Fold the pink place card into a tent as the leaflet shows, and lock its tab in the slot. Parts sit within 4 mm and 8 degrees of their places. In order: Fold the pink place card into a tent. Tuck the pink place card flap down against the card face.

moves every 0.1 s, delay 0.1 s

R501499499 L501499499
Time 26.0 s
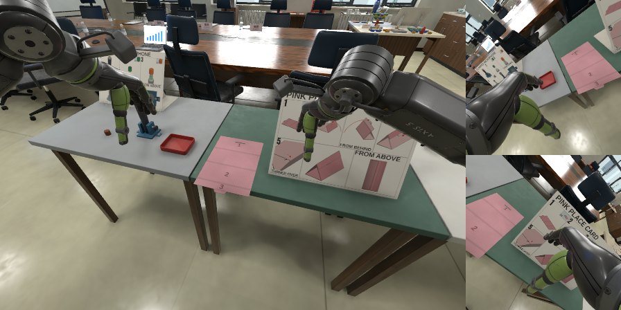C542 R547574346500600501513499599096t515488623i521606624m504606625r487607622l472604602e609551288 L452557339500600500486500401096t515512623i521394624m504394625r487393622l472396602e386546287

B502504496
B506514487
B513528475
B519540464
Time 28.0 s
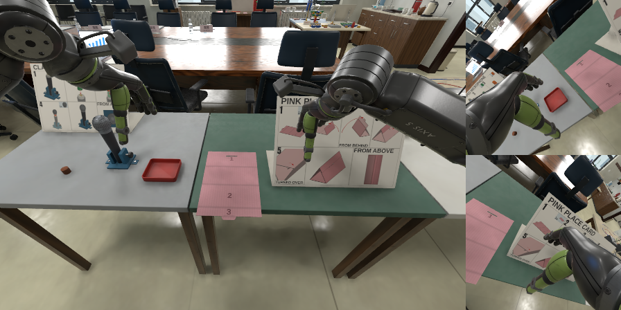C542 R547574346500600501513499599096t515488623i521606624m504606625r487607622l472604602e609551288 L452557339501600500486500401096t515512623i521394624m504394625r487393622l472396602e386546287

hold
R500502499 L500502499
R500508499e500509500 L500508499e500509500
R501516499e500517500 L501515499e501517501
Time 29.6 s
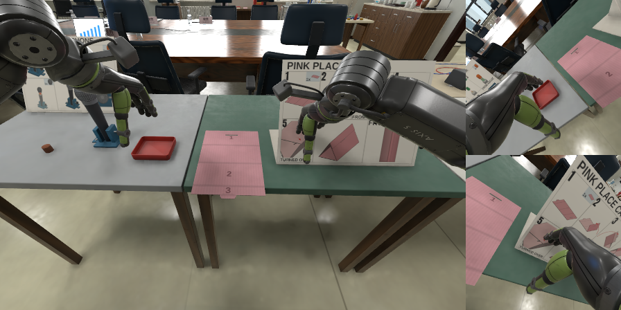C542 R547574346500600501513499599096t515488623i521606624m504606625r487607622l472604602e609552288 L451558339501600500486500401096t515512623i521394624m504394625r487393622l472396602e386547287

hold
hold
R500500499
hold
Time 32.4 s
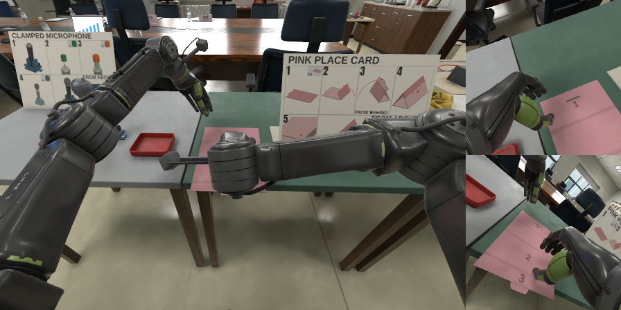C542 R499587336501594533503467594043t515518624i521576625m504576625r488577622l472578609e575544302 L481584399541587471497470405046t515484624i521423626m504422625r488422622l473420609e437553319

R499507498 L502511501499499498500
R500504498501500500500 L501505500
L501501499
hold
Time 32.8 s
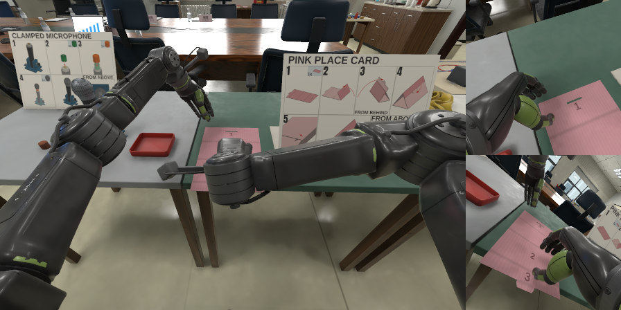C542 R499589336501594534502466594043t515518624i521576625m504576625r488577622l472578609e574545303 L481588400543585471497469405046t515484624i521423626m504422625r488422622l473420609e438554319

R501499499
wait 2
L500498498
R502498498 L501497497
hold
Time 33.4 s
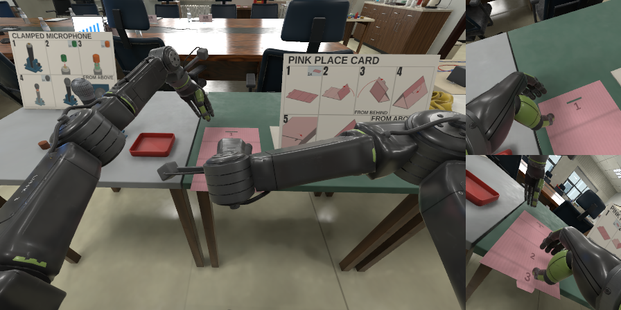C542 R499589336501594534502466594043t515518624i521576625m504576625r488577622l472578609e575545303 L481588400543586471497469405046t515484624i521423626m504422625r488422622l473420609e437554319

R501498499
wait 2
R500501499
R499506499500499500500
R499512500
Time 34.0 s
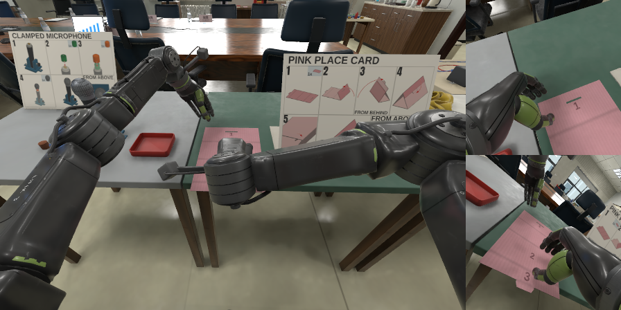C542 R499589336501594534502466594043t515518624i521576625m504576625r488577622l472578609e575545303 L481587400543586471497469405046t515484624i521423626m504422625r488422622l473420609e437554319

R498514500
R498512500
R500507499500499500500
R501503499
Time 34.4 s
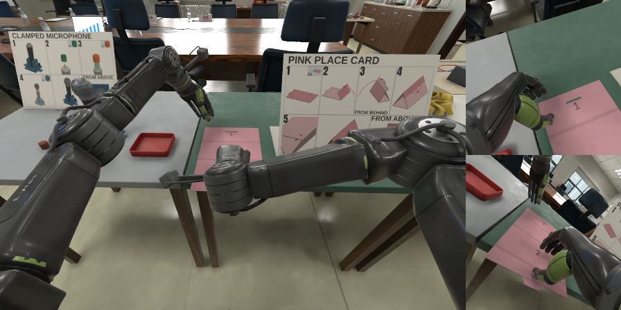C542 R498595337501594534501466594043t515518624i521576625m504576625r488577622l472578609e574548303 L481588400543586471497469405046t515484624i521423626m504422625r488422622l473420609e437554319

R501502499
hold
Rt499499500
R501500499
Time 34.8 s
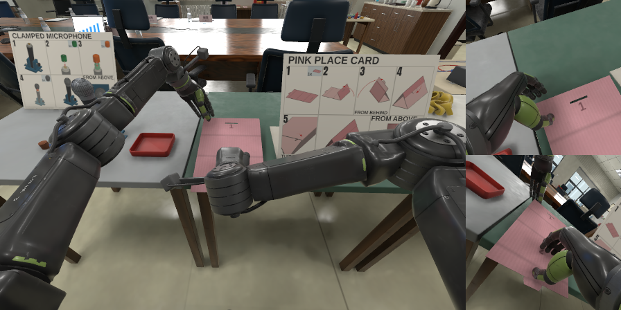C542 R498596337500594534501466594043t516518624i521576625m504576625r488577622l472578609e574549303 L481587400543586471497469405046t515484624i521423626m504422625r488422622l473420609e437554319

hold
R501501499
hold
hold
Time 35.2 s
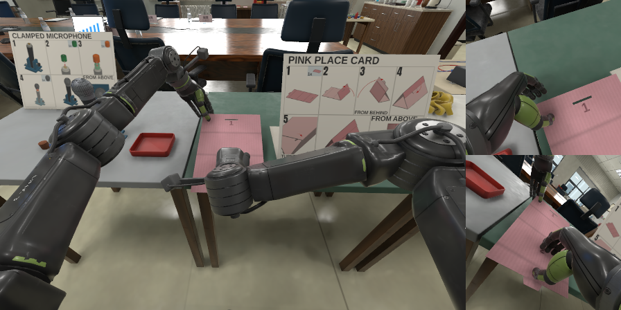C542 R498596337500594534501466594043t515518624i521576625m504576625r488577622l472578609e574549303 L481587400543586471497469405046t515484624i521423626m504422625r488422622l473420609e437554319

L500502495
Rt499499501 L500505490
R501500499 L500505488500499499500
R501501499 L500503488501499499500
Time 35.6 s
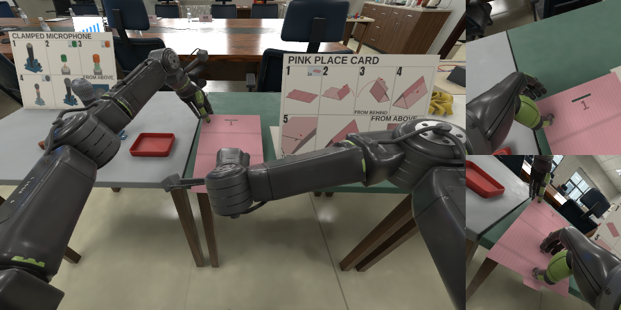C542 R498596337500594534501466594042t515518625i521576625m504576625r488577622l472578609e574549303 L481589397543586471498469405046t515484624i521423626m504422625r488422622l473420609e431558318

L500502489502500499500
Rt498498500 L500501491503500499500
L500500494506500498500
R501501500t498497500 L501501496509502497500
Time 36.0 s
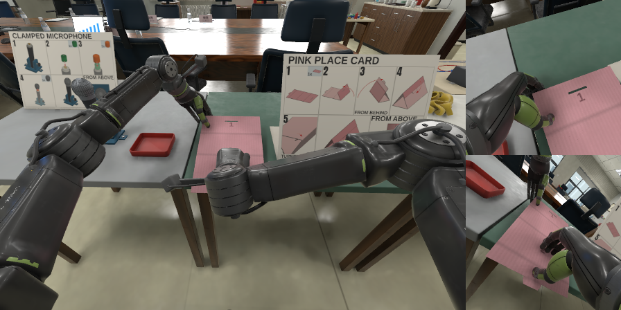C542 R498596337500594534501466594042t515519625i521576625m504576625r488577622l472578609e574549304 L481590394545586475498473404046t515484624i521423626m504422625r488422622l473420609e423561315

L501501497512503497500
L501501497514503497500e478510489
Rt499497499 L501501496515504496500
L502501495515505495500
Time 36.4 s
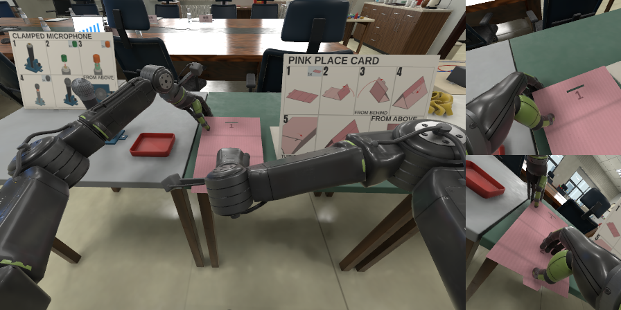C542 R498597337500594534501466594043t515518625i521576625m504576625r488577622l472578609e574549304 L482592393548587490493492401047t516484624i521422626m504422625r488422622l473420609e414567310

L502502495514505495500t499500500
L501501494514505495500t498500500
L501499494515505494500i501502499
L501498493515506493500i501503499
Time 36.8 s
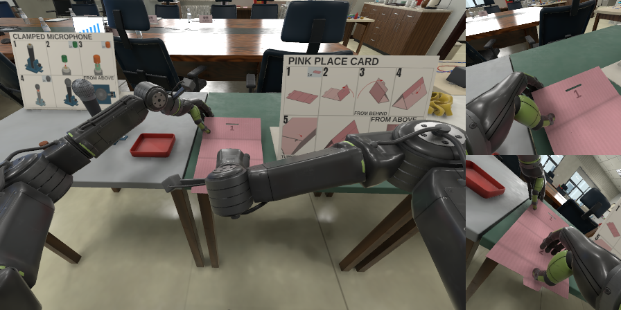C542 R498597337500594534501466594044t515517624i521576625m504576625r488577622l472578609e574549304 L482592392554584505485515402047t516484624i521421626m504422625r488422622l473420609e407573305

Rt499499501 L501498493513507494500t497500500
L501499493511507495500i500503500
L501501492508507495500
L501503490505507496500i500504500
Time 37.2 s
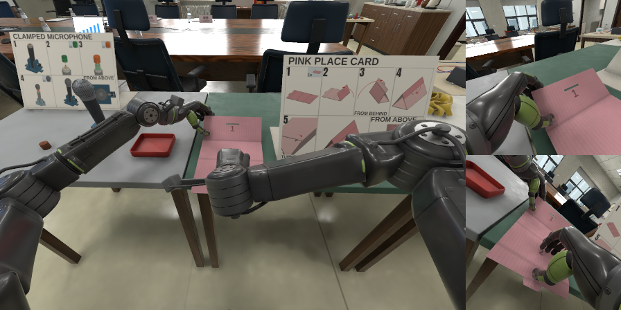C542 R498597337500594534501466594044t515517624i521576625m504576625r488577622l472578609e574549304 L482592390562577514478534409047t514484624i521421625m504422625r488422622l473420609e402578300

L500503489503507497500t501500500
L500504488502507497500i500504501
L500504487500508498500i500504501
Rt500500501 L500503487499509498500e497503496
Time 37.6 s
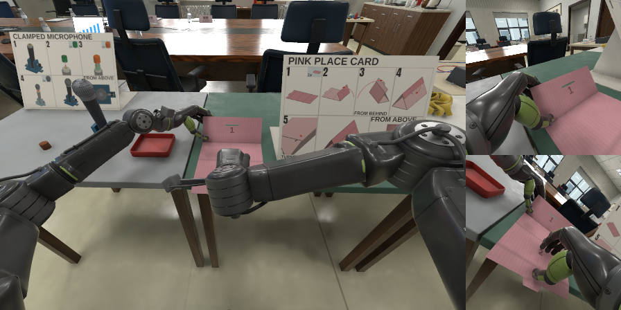C542 R498597337500594534501466594044t515517624i521576625m504576625r488577622l472578609e574549304 L482594385567573510471539413046t514484624i521423625m504422625r488422622l473420609e401581297

L501503487499509498500
L501503487499509498500i500501500
L501502488498509499500
L502502490498508500500
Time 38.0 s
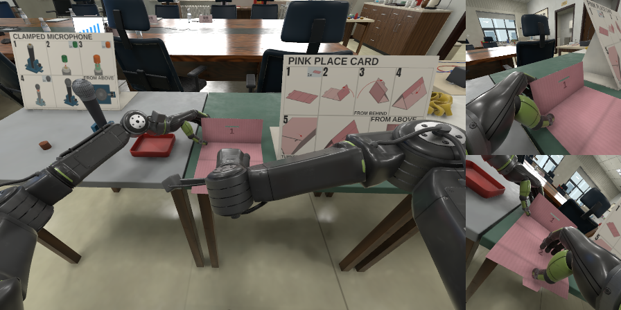C542 R498597337500594534501466594044t515517625i521576625m504576625r488577622l472578609e574549304 L482595379570571500460538417045t514484624i521425626m504422625r488422622l473420609e400583296

Rt500500499 L502501491499508500500i500499499
Rt500501499 L502500492499508500500
R501500499 L502500494499505500500i500499499
R501500499
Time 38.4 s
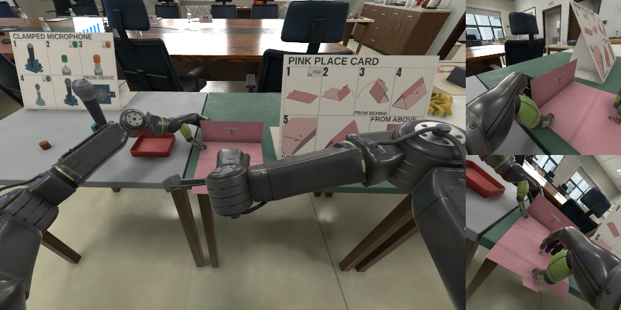C542 R498597337500594534501466594044t515517624i521576625m504576625r488577622l472578609e574549304 L483596376569571490451537421046t515483624i521423625m504422625r488422622l473420609e402584297

L501499498
R501501500
Li501501501
L502500499500502500500t500501501i501502501
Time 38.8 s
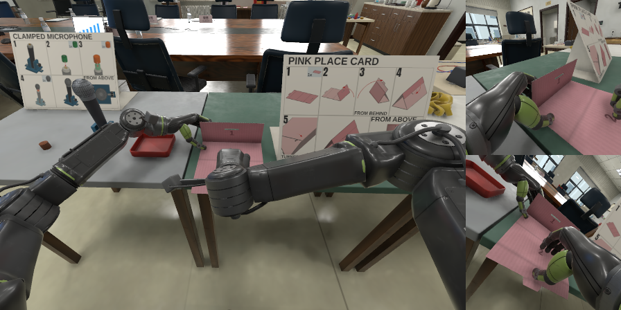C542 R498597337500594534501466594043t515517624i521576625m504576625r488577622l472578609e574549304 L483596375569571489451536421046t515483624i521422625m504422625r488422622l473420609e402584297

Rt500501500 L503501499500507500500
L505502498500511500500
L506504497500513500500t500502500
Rt500502500 L506505497500513500500i500502500
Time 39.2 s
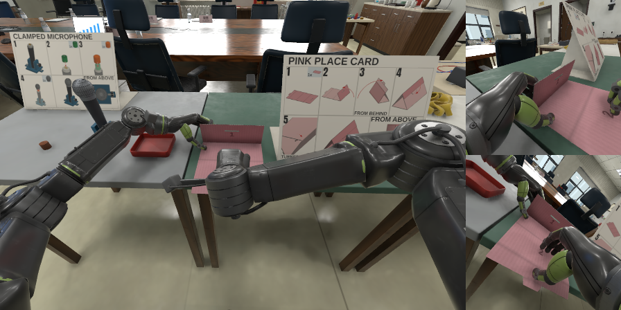C542 R498597337500594534501466594043t515517624i521576625m504576625r488577622l472578609e574549304 L484596375568571482442536427045t516482625i521422626m504422625r488422622l473420609e407585301

L506504497500513500500
L506503497500513500500t498504500
L506503496501513500500t498505500
L506503496501511500500t497505500i500501499
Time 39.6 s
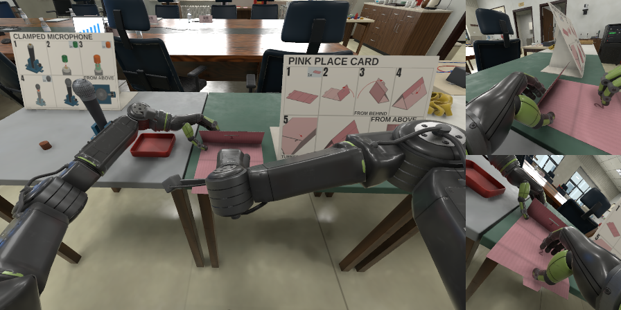C542 R498597337500594534501466594043t515517624i521576625m504576625r488577622l472578609e574549304 L485597374563571469429537439043t517481624i521423626m504422625r488422622l473420609e415583306

Rt501502500 L504504497500507501500t497506500
hold
Lt496507500
L502504498i501500500
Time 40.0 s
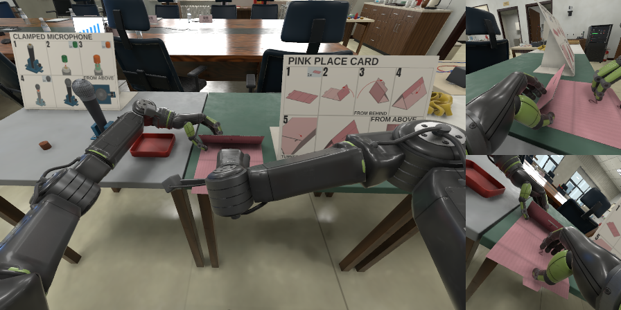C542 R498597337500594534501466594043t515517624i521576625m504576625r488577622l472578609e574549304 L486597373560571464424536446043t517481624i521424625m504422625r488422622l473420609e418582308

hold
Lt495508501
R501499498501501500500t500509500i500492500m500491500r500491500l500492500 Li500500501
R502493492504501500500t500512500i500488500m500488500r500488500l500488500 L502505498t495509501
R502488485506501500500t500512500i500488500m500488500r500488500l500488500
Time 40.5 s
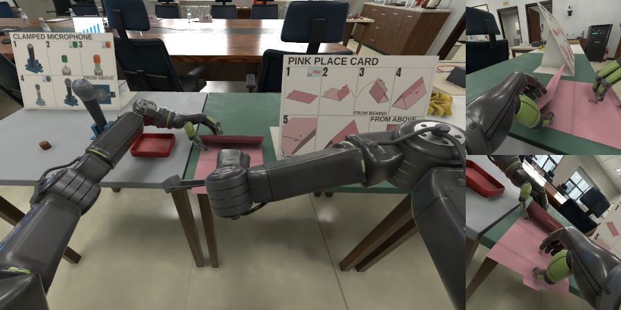C542 R498596335501593536502464593030t515524624i521569625m504569626r488569622l472571609e574549304 L486597373560571464424536446044t516482624i521423626m504422625r488422622l473420609e418582308

R501491480507501500500t500504500i500495500m500494500r500494500l500495500e490487500
R499496478508501499500t500503500i500496500m500497500r500497500l500497500e485482501 Lt494509500
R499500476509500499500t500500499i500499500e478482500 L501505498t494510500
R500501477509500499500t501507498i500495499m500497499e478486500 Li500499500
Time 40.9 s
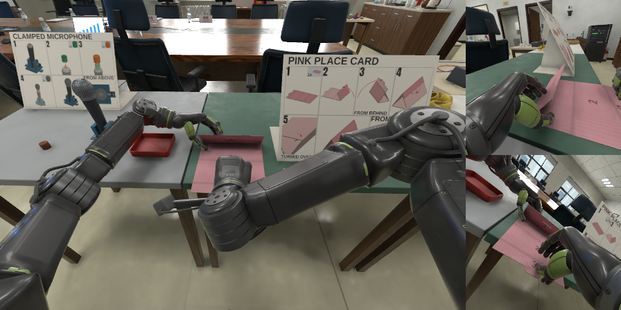C542 R498594326501588547502453588018t515530624i521563626m504562626r488563622l472565609e568542304 L486597373560571464424536446044t516482624i521423626m504422625r488422622l473420609e418582308

R501501487t500501500i500499500m500499500e487494500
R500500496501500500500t500506499i500496499m500498499e495498500 Lt494511500
Rt499497501i500501500m500501500 Lt494511500
Rt499499501 Li500500499
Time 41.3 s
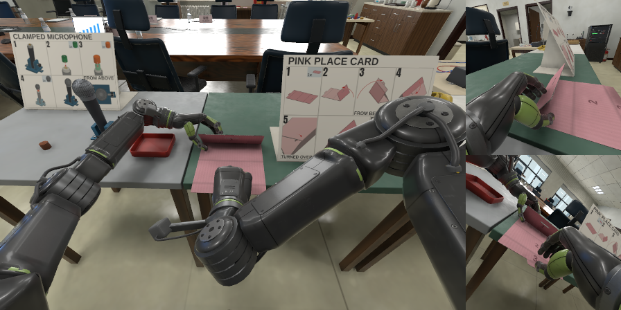C542 R498595323501586550502449586011t515534623i521559625m504560625r488563622l472564609e564540304 L486597373560571464424536446045t516483624i521422626m504422625r488422622l473420609e418582308

Lt493511500i500501499
R501503497504500500500e497507502
R501511493510500500500e488520504
R500515492513501500500e477515503 Lt493512500
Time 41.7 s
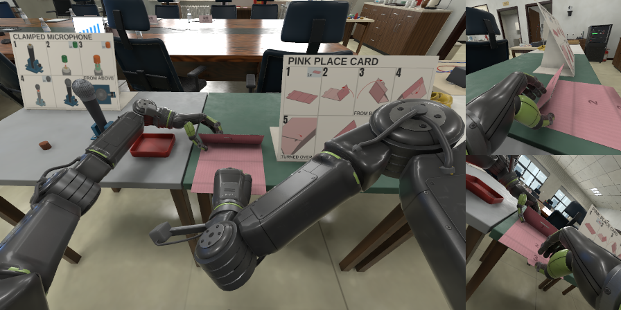C542 R498597322501583556502444583015t515532624i521561625m504562625r488563622l472564609e562544305 L486596373560571464424536446046t516483624i521422625m504422625r488422622l473420609e418582309

R499514494514500500500e458486496
R500510499514500499500e453471492 Li500501501
R502505505511501499500e464479491 L500505498
R502502507506501500500e483490495 Li500502501
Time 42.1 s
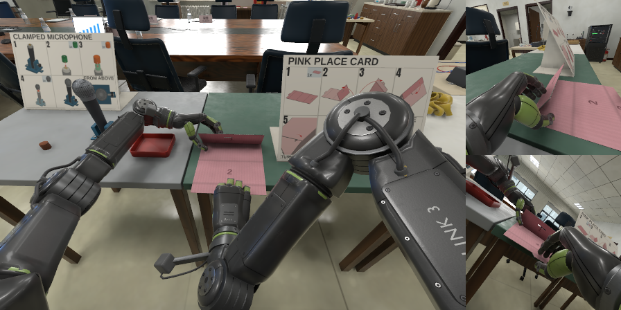C542 R498601323502570571502429570015t515532625i521561625m504562625r488563622l472564609e545537302 L486596373560571464424536446045t515483624i521422626m504422625r488422622l473420609e418582309

R502499508e499496499 Li500502500
R502496507496500500500e515499502 Lt493513500
R501495505490500500500e527501504
R501495503486500500500e533503504 Lt493512499
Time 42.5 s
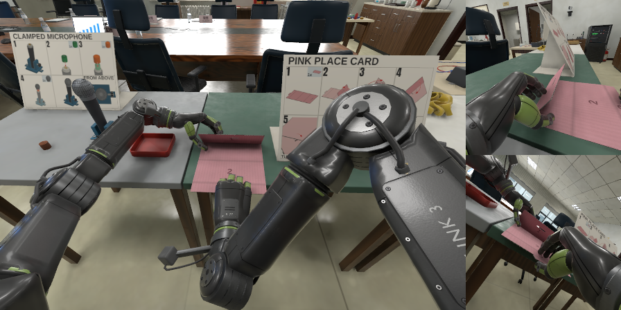C542 R498600326502574568502432574015t515531625i521561625m504562625r488563622l472564609e550536303 L486596373560571464424536446046t515483625i521423626m504422625r488422622l473420609e418582309

R501496502483500501500 Lt493512499
R500496502482500501500
R500495503482500501500
R501495503483499501500t501502499
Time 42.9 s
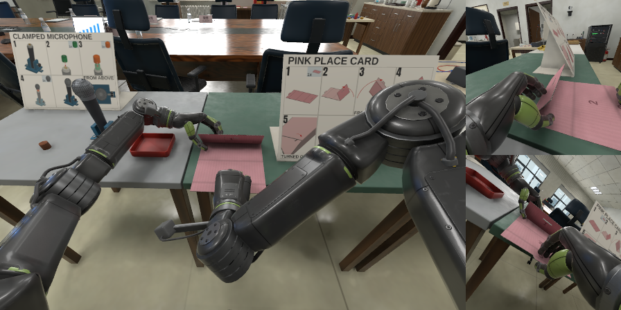C542 R498600326502589546503454589016t514530625i521561625m504562625r488563622l472564609e562534303 L486596373560571464424536446046t515484624i521423626m504422625r488422622l473420609e418582309

R501495503485499502500 Li500500499
R501496503486500501500
R501496504486500501500
R500496504486500501500t500503499m500501501 Li501500500
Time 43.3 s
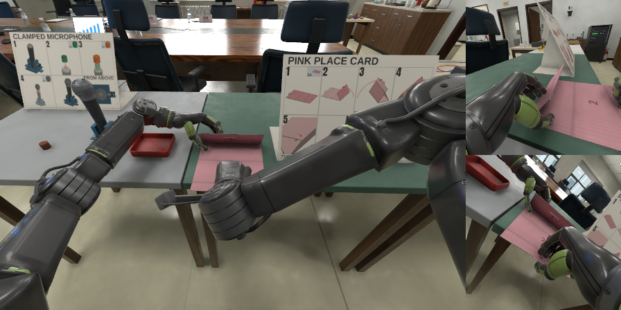C542 R498598327501598522503478597016t515530624i521561625m504561625r488563622l472564609e569533301 L486596373560571464424536446046t515484624i521423625m504422625r488422622l473420609e418582309

R501496505486500501500
R501496506485500501500r500496500l500497500
R501496507485500501500t501506499i500498500m500501500r500494500l500495500
R501497507489500501500t501510498i500496499m500499500 Li500501501
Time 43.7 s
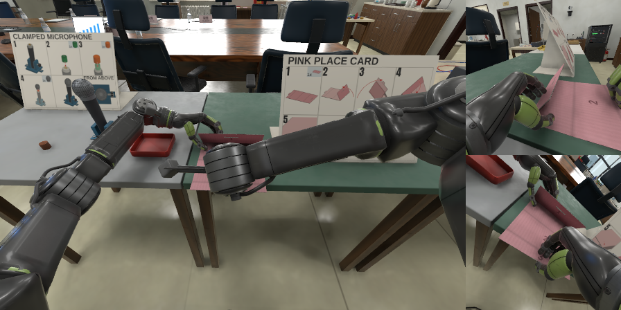C542 R498597329500600502503498600016t515530624i521561625m504561625r488560622l472562609e573533301 L486596373560571464424536446046t515484624i521422625m504422625r488422622l473420609e418582309

R501497507495500501500
R501498506t501509498l500498500
R501499505503500500500t501500500i500504501m500502500r500505500l500505500
R501500503506500499500
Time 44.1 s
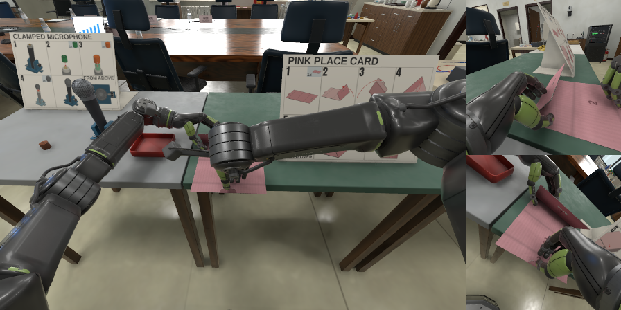C542 R498596331499600499503501600008t516536623i521558624m504560625r488558622l472560609e574534301 L486596373560571464424536446046t515484624i521423626m504422625r488422622l473420609e418582309

R500500502509500499500t499495501 Lt493511500
R500501500510500500500t499497501
R501502499512500500500
R501502498510500499500
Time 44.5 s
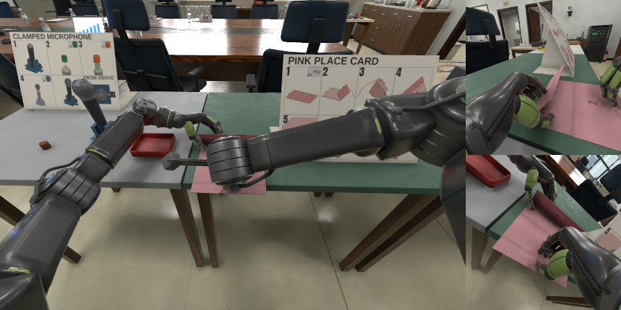C542 R498597332500599514503486599016t515531625i521562625m504562625r488562622l472564609e573533301 L486596373560571464424536446046t515484624i521423626m504422625r488422622l473420609e418582309

R501502498506500499500 Li500500499
hold
hold
hold
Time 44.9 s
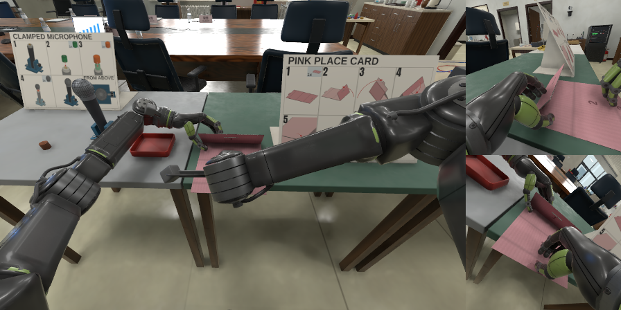C542 R498597332501598519502481598016t515531625i521562625m504562625r488562622l472564609e572533301 L486596373560571464424536446046t515484624i521422625m504422625r488422622l473420609e418582309

Rt500500499
Lt493511499
hold
Rt500501500
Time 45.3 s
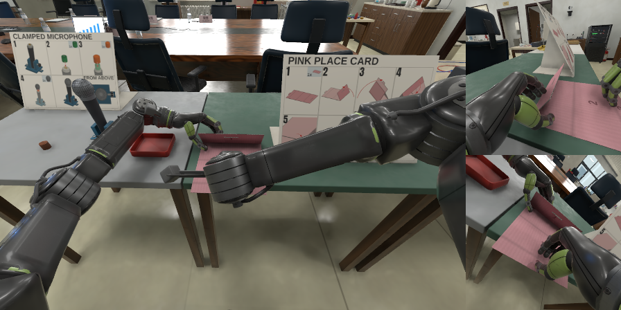C542 R498597332501598519502481598016t515531624i521562625m504562625r488562622l472564609e572533301 L486596373560571464424536446046t515484624i521422625m504422625r488422622l473420609e418582309

Lt493510500i500501501
R501498499501501500500 Lt496506500r500504500l500504500
R501496499502501500500 Lt499497500i500503500m500501500r500505500l500506500
R500492498504500500500 Lt500494500m500502500
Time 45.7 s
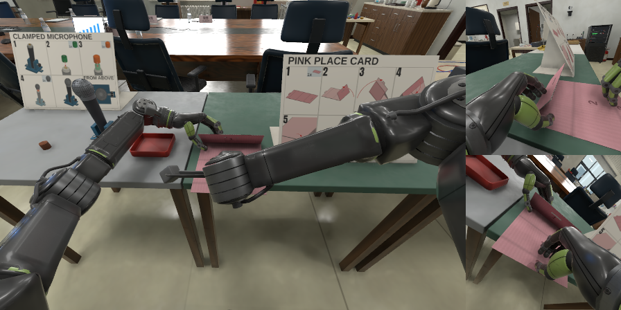C542 R499597332501598520503480598016t515531624i521562625m504562625r488562622l472564609e571532301 L486596373560571464424536446045t516483624i521423626m504423625r488425622l473423609e418582309

R500487496507499500500 Lt500494500i500504500r500503500
R500488493509500500500 Lt499497500i500503500m500502500r500502500l500502500
R501492490511500500500 Li500503500m500502500r500503500l500503500
R500497486513500499500 L501503499m500502500r500503500
